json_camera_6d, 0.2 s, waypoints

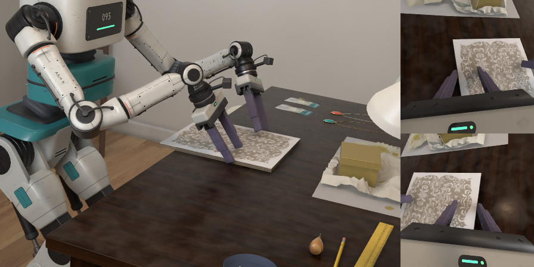R 93 49 1882, 47 81 34, -37 53 -76, 62. L 193 -18 2107, 24 96 -15, -39 -4 -92, 62. Camera 676, 10 -94 -32
{"right": {"position": [0.093, 0.049, 1.882], "rotation": [0.800, -0.233, -0.552, -0.369, 0.534, -0.761], "gripper": 0.062}, "left": {"position": [0.193, -0.018, 2.107], "rotation": [0.887, -0.281, -0.367, -0.394, -0.042, -0.918], "gripper": 0.062}}

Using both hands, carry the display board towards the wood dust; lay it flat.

{"right": {"position": [0.089, 0.049, 1.883], "rotation": [0.801, -0.228, -0.554, -0.354, 0.565, -0.745], "gripper": 0.060}, "left": {"position": [0.191, -0.018, 2.110], "rotation": [0.890, -0.279, -0.362, -0.397, -0.079, -0.914], "gripper": 0.060}}
